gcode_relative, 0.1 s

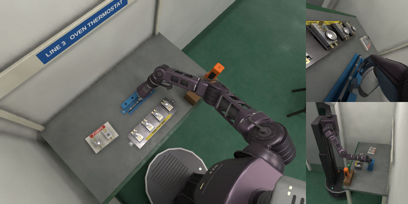R 527 -176 857, 22 -1 -98, 6 100 0, 10, tips 14 24 90, 14 56 91, 5 36 62, -8 33 56, -18 33 50. Base. Camera 301 105 1824, 16 -28 -95, -76 -65 6

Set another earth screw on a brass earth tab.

G4 P0
